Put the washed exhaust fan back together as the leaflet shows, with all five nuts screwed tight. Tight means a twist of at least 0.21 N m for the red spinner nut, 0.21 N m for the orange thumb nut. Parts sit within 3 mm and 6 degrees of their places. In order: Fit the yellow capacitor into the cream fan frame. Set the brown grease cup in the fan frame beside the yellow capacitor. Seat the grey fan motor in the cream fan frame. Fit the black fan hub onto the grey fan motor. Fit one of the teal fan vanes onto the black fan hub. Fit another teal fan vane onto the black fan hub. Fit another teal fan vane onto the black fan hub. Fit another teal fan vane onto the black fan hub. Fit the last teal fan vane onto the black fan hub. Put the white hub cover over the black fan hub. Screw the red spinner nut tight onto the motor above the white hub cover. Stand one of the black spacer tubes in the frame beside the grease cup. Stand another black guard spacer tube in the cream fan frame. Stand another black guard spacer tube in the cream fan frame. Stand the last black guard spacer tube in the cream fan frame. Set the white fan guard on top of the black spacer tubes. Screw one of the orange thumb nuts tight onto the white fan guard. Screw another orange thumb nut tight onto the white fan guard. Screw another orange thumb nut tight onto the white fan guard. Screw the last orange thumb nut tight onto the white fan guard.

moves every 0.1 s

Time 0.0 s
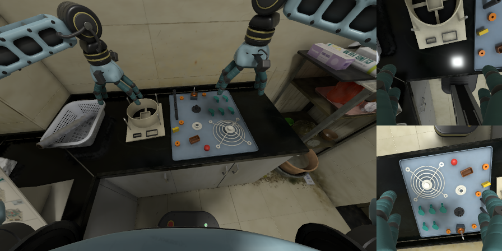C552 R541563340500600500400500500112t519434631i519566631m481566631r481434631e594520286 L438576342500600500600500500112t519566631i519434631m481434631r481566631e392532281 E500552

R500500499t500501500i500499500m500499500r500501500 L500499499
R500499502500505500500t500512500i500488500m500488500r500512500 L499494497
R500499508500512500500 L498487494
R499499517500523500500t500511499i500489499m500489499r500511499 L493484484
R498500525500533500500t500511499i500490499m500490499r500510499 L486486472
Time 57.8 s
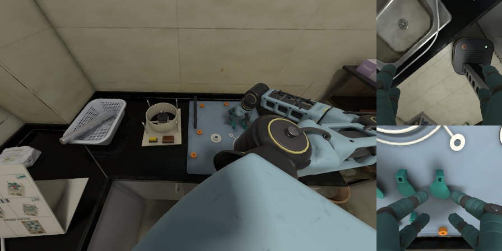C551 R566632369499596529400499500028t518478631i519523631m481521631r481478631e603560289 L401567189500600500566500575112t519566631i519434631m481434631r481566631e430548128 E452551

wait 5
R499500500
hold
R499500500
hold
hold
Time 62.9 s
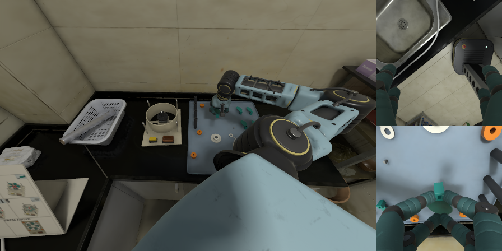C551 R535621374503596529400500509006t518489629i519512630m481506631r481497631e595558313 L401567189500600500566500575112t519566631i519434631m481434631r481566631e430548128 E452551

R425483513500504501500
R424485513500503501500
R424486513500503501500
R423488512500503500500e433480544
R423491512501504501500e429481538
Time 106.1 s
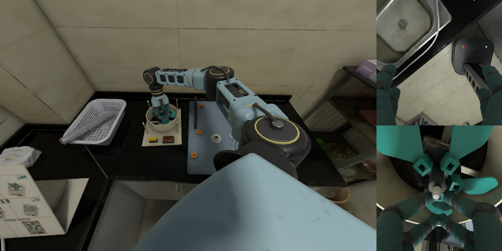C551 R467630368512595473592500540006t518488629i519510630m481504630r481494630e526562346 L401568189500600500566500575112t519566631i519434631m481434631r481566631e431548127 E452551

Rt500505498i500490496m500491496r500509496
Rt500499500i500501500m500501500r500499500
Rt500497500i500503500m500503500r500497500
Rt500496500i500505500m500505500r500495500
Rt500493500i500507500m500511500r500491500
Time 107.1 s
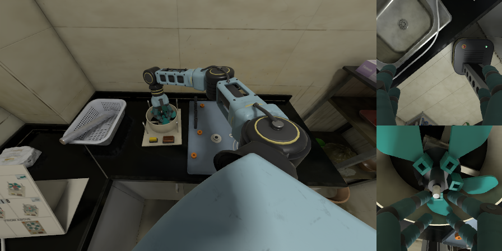C551 R467629368512595473591500540021t518481631i519519631m481518631r481482631e526562346 L401568189500600500566500575112t519566631i519434631m481434631r481566631e431548127 E452551

R516478503501491500500r500499500
R531477506500483500500m500501500
R548480510499472500500
R561483513499464500500
R570487515500459499500
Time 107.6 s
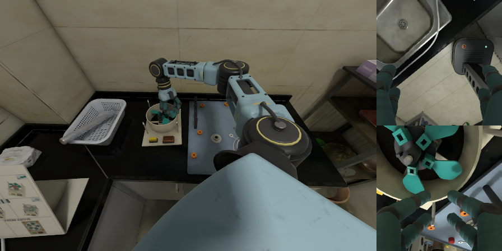C551 R481620371519596478575500566021t518481631i519519631m481519631r481481631e538558347 L401568189500600500566500575112t519566631i519434631m481434631r481566631e431548127 E452551

R575491516500457499500
R576494516500456499500
R577495516499455499500
R577497516499455499500
R577499516500455499500
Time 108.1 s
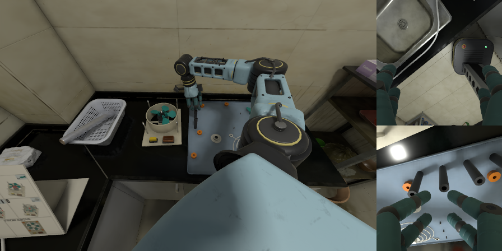C551 R514617379528596495519500598021t518481631i519519631m481519631r481481631e563555342 L401568189500600500566500575112t519566631i519434631m481434631r481566631e430548127 E452551

R577500515500455499500
R577501515500455499500
R577502515500455499500e549495459 Le500500499
R577503515500456499500
R576504515501456499500
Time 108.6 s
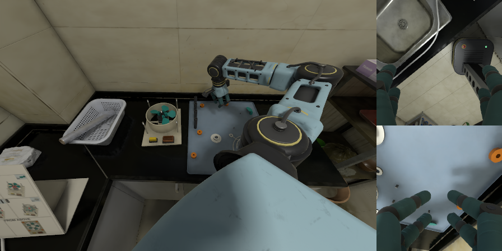C551 R547618387525596514453500588021t518481631i519519631m481519631r481481631e586551325 L401567189500600500566500575112t519566631i519434631m481434631r481566631e430547128 E452551

R576505515501455499500
R577507515501455499500e526496461
R577509516501456499500e520498465
R575512516501457500500e513502476
R572515515501459500500e508507486
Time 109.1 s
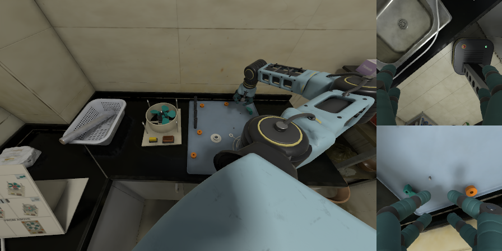C551 R580622394511596527408500540021t518481631i519519631m481519631r481481631e597550309 L401567189500600500566500575112t519566631i519434631m481434631r481566631e430547128 E452551

R562518513501464499500
R549521511501471499500
R530522507501482499500
R514520504
R504513501
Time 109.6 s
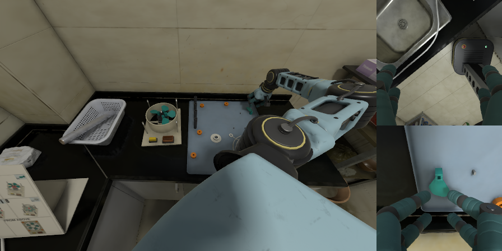C551 R599631398500596529400500502021t518481631i519519631m481519631r481481631e596554310 L401567189500600500566500575112t519566631i519434631m481434631r481566631e430547128 E452551

R500506501
R499501500500500500500
hold
hold
R499504498
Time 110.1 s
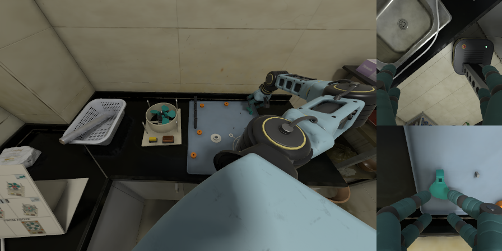C551 R599632399500596529400500501021t518481631i519519631m481519631r481481631e596554311 L401567189500600500566500575112t519566631i519434631m481434631r481566631e430547128 E452551

R498509496500499500500
R498517497
R499521498
R500519499
R500513499
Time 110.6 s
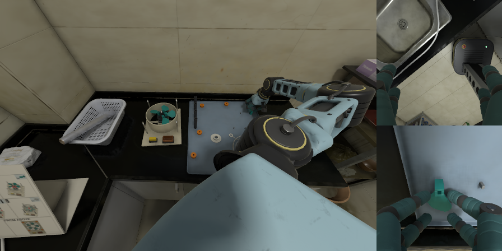C551 R599640398500596529400500500021t518481631i519519631m481519631r481481631e595555312 L401567189500600500566500575112t519566631i519434631m481434631r481566631e430547128 E452551

R500506499
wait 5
R499500500
hold
hold
R499499499
hold
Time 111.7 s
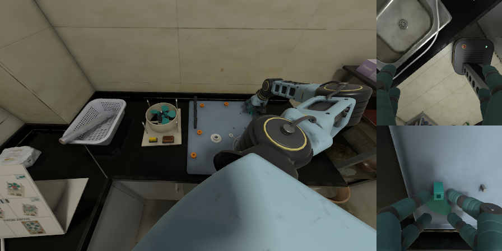C551 R599641398500596529400500500021t518481631i519519631m481519631r481481631e595556313 L401567189500600500566500575112t519566631i519434631m481434631r481566631e430547128 E452551

hold
Rt500505500i500495500m500494500r500505500
hold
Rt500505500i500495500m500494500r500505500
Rt500505500i500495500m500494500r500505500
Rt500503500i500495500m500494500r500505500
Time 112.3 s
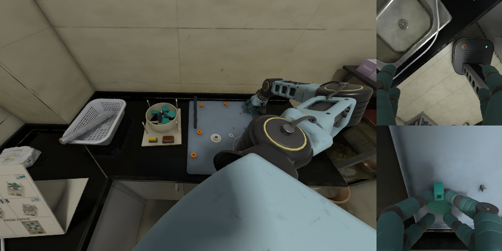C551 R599641398500596529400500500011t518487631i519514631m481513631r481487631e595556313 L401567189500600500566500575112t519566631i519434631m481434631r481566631e430547128 E452551

Rt500499500i500499500m500494500r500505500
Rm500494500r500505500
Ri500500499m500495500r500505500
Rt500502499i500497499m500498499r500501499
Rt500511496i500483493m500486492r500514493
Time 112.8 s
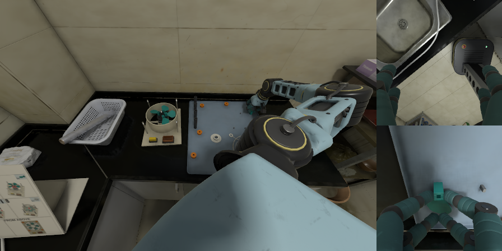C551 R599641398500596529400500500010t518486631i519513631m481506631r481492631e595556313 L401567189500600500566500575112t519566631i519434631m481434631r481566631e430547128 E452551

Rt500520490i500471484m500474482r500526483
Rt500525487i500464476m500467475r500533476
R500498500
R500490500t500523488
R498480499m500469477
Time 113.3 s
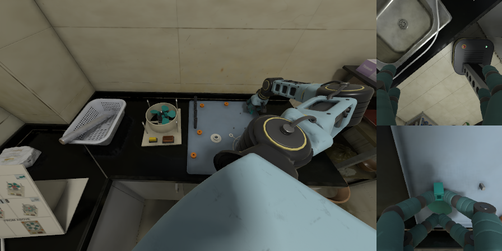C551 R599639398500596529400500500006t518489630i519511631m481504630r481494630e595556312 L401567189500600500566500575112t519566631i519434631m481434631r481566631e430547128 E452551

R490473497500496500500
R479471495500490500500
R462472492500482500500
R446473490500475500500e505497489
R434476488500469500500
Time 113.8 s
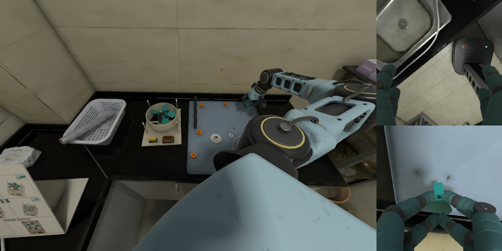C551 R584628395494596529402500478006t518489630i519511631m481504630r481494630e598553307 L401567189500600500566500575112t519566631i519434631m481434631r481566631e430547128 E452551

R428478487500466500500
R425481485500464501500
R423483485500464501500
R423485485500464501500
R422486485500463501500e489503521
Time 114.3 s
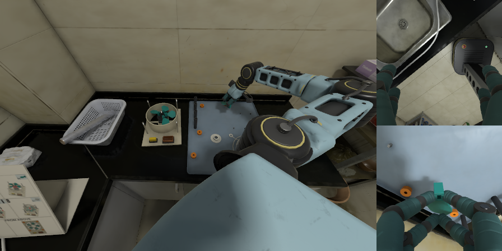C551 R555621390482596523423501436006t518489630i519511631m481504630r481494630e597552309 L401568189500600500566500575112t519566631i519434631m481434631r481566631e430547128 E452551

R422487485499463501500e485504527
R422488485499463501500e481504531
R422489485500463500500
R422490485500464501500
R422491485500464501500
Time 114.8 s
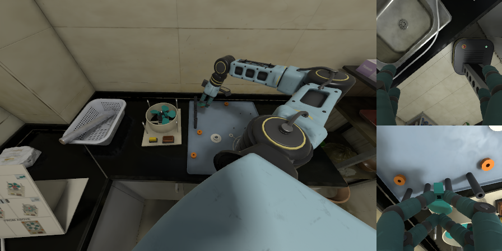C551 R517615382472596508474500403006t518489630i519511631m481504630r481494630e588552323 L401567189500600500566500575112t519566631i519434631m481434631r481566631e430547128 E452551

R422493485500464501500
R422494485500463500500
R422495485500463501500
R422496485500464501500
R422498485500464501500e435499531
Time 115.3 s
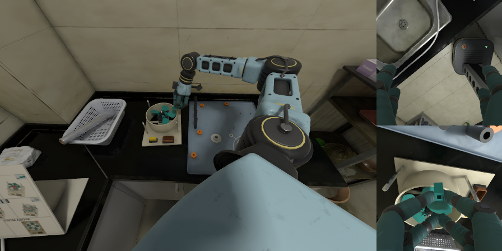C551 R487613376472596493524500403006t518489630i519511631m481504630r481494630e567552340 L401567189500600500566500575112t519566631i519434631m481434631r481566631e430547127 E452551

R425501485500465501500e430499525
R429505486501467501500e429500518
R441510488501473501500t500522488i500464475
R455515491501479501500
R474519495501488501500
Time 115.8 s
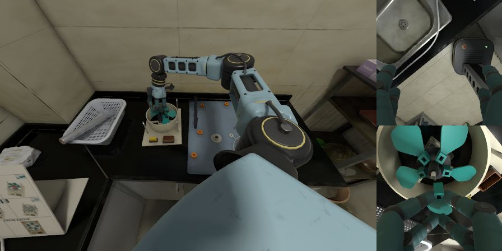C551 R457617370478595479567499426006t518489630i519511631m481504630r481494630e539553347 L401567189500600500566500575112t519566631i519434631m481434631r481566631e431547127 E452551

R489520498
R498515500
hold
hold
hold
hold
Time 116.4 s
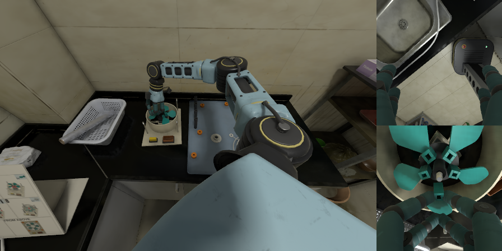C551 R455622370478595480569500427006t518489630i519511631m481504630r481494630e534555347 L401567189500600500566500575112t519566631i519434631m481434631r481566631e431547127 E452551

hold
hold
R502499500
hold
R502499499
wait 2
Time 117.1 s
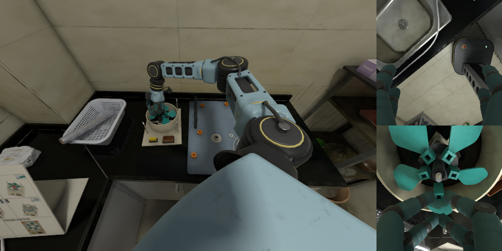C551 R455621370478595480569500427006t518489630i519511631m481504630r481494630e535555347 L401567189500600500566500575112t519566631i519434631m481434631r481566631e431547127 E452551

hold
R500502498
R500505497500499500500
R500508497
R501508498
R501507499
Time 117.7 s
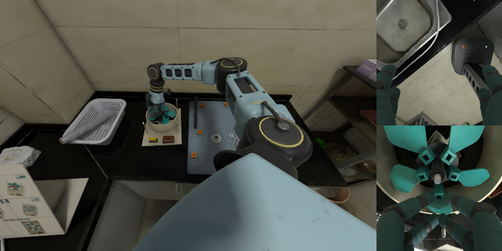C551 R455624369478595480569500428006t518489630i519511631m481504630r481494630e534556347 L401567189500600500566500575112t519566631i519434631m481434631r481566631e431547127 E452551

R501505499
R501505499
R501505500
R501504500
Rt501521489i499464474
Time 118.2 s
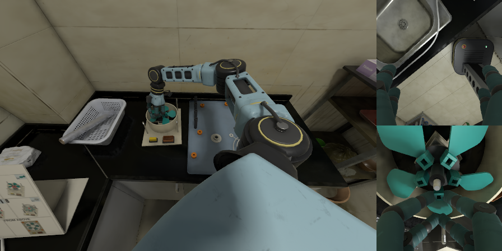C551 R455626369479595479569500428006t518489630i519511631m481504630r481494630e534557347 L401567189500600500566500575112t519566631i519434631m481434631r481566631e431547127 E452551

hold
hold
R500502499
R500504499
R501506499
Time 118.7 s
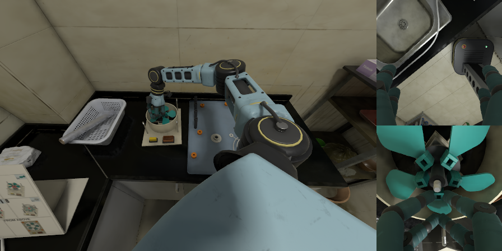C551 R455627369478595480569500428006t519488630i519511631m481504630r481494630e534558347 L401567189500600500566500575112t519566631i519434631m481434631r481566631e431547127 E452551

R501506500500501500500
R500505500500502500500
R500503500500504500500
R499501500500505500500
R499500500500506500500
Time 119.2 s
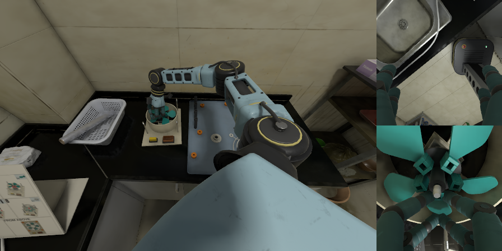C551 R455629369478596480566500425006t519488630i519510631m481504630r481494630e534558347 L401567189500600500566500575112t519566631i519434631m481434631r481566631e431547128 E452551

hold
R500500500
hold
hold
hold
Rt500511495i500480489m500483490r500518490
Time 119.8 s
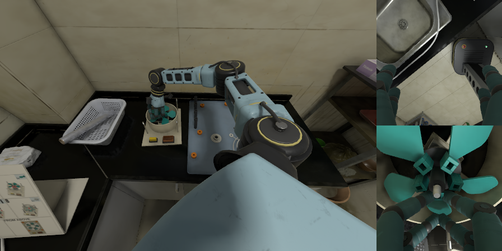C551 R454629370477596481564500423006t519488630i519510631m481504630r481494630e534558347 L401567189500600500566500575112t519566631i519434631m481434631r481566631e431547128 E452551

Rt500501500i500501500m500500501r500500501
Rt500498500i500502500m500502500r500498500
Rt500496500i500504500m500504500r500496500
Rt500494500i500504500m500510500r500492500
Rt500494500i500505500m500510500r500492500
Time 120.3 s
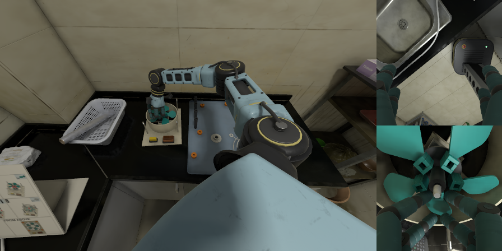C551 R454629370477596481564500423017t519482630i519515631m481511631r481488631e534558347 L401567189500600500566500575112t519566631i519434631m481434631r481566631e431547127 E452551

Rt500499500i500503500
Rm500504500
R501495500m500502500r500498500
R501488500
R501482499m500501500
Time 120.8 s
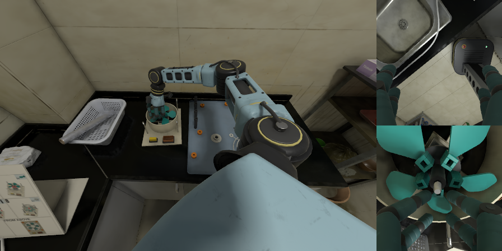C551 R454627370477596481564500423019t519482630i519518631m481517631r481483631e534558347 L401567189500600500566500575112t519566631i519434631m481434631r481566631e431547127 E452551

R501479499
R501483499e500491501
Rt499500501
hold
hold
hold
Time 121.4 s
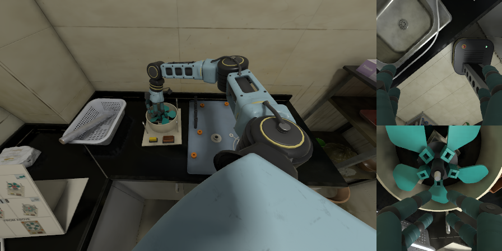C551 R454622370477596481564500423019t518482631i519518631m481517631r481483631e535555347 L401567189500600500566500575112t519566631i519434631m481434631r481566631e431547128 E452551

R506492498t500494500i500506500m500506500r500494500
R513484496501501500500t500486500i500515500m500515500r500485500
R527481491501502499500
R541483487501503498500i500509500
R556488482501504497500
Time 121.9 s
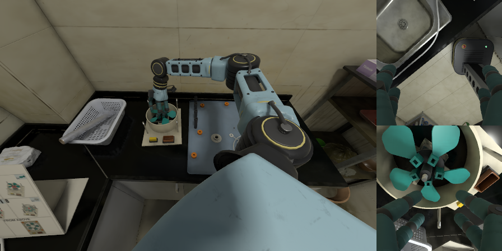C551 R462616367478596483562501421045t518469631i519531631m481531631r481469631e545553347 L401567189500600500566500575112t519566631i519434631m481434631r481566631e431547127 E452551

R566493479501505497500
R571498477502505497500
R573503477501505496500
R573506477501505496500
R572509477501505496500
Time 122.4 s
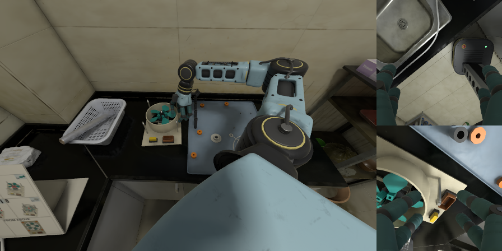C551 R492616358480597488555501417047t518468631i519532631m481532631r481468631e573552336 L401567189500600500566500575112t519566631i519434631m481434631r481566631e430547128 E452551

R572512476501505496500
R572516476501505496500e550500449 Le499500500
R570520477501505496500e544500446
R566524478501505496500e536497448
R556528481500504496500e527496457
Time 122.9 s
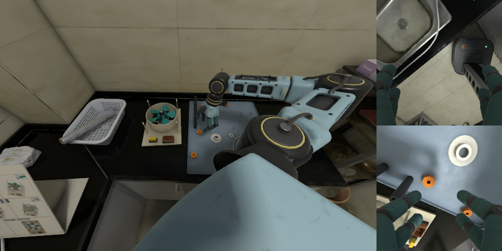C551 R522623349484598492549501413047t518468631i519532631m481532631r481468631e594552314 L401567189500600500566500575112t519566631i519434631m481434631r481566631e430548128 E452551

R544529485500503497500
R527528491500502498500
R514524496
R505515499
R501507500
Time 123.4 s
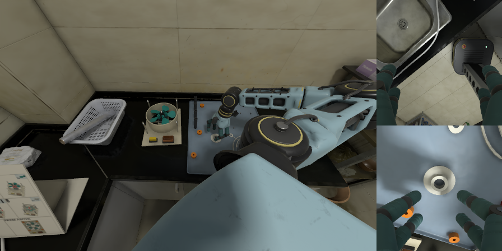C551 R534634345486599493546500411047t518468631i519532631m481532631r481468631e598551307 L401567189500600500566500575112t519566631i519434631m481434631r481566631e430548128 E452551

hold
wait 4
R499500500
hold
hold
hold
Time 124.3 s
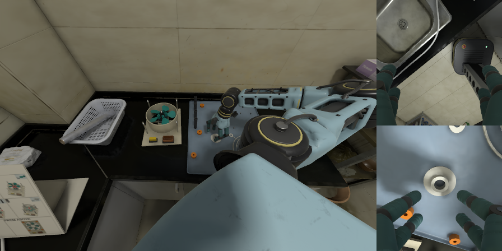C551 R534635345487599493546500411047t518468631i519532631m481532631r481468631e598551308 L401567189500600500566500575112t519566631i519434631m481434631r481566631e430548128 E452551

R500505499
R500510499
R500517499
R500521499
R500520500
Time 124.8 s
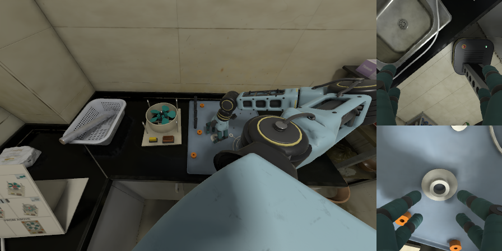C551 R534640345487599493546500411047t518468631i519532631m481532631r481468631e597551310 L401567189500600500566500575112t519566631i519434631m481434631r481566631e430548128 E452551

R500514500
R500508500
hold
hold
hold
hold
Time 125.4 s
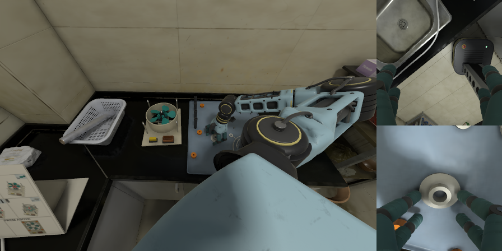C551 R534644345487599493546500411047t518468631i519532631m481532631r481468631e596551312 L401567189500600500566500575112t519566631i519434631m481434631r481566631e430548128 E452551

R501501500
hold
hold
R500500499t500499500
hold
hold
R500501500i500501500
R500502500
hold
Rt501500500
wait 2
Rt500511500i500489500m500489500r500511500
Rt500503500i500495500m500495500r500505500
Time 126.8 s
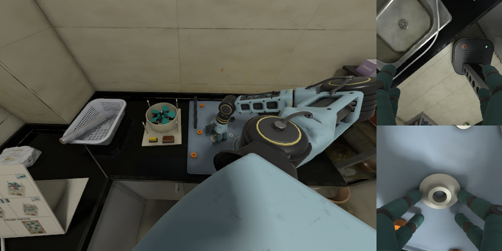C551 R534644345487599493546500411042t519472631i519530631m481528631r481472631e596551312 L401567189500600500566500575112t519566631i519434631m481434631r481566631e430548128 E452551

Rt500507499i500490499m500491499r500509499
Rt500508498i500488498m500490498r500510498
R500497500t500509498i500487497m500489497r500511497e502502498
R500489500t500509498i500487497m500491498r500509498e504502493
R495476502i500486497r500506498e505502492
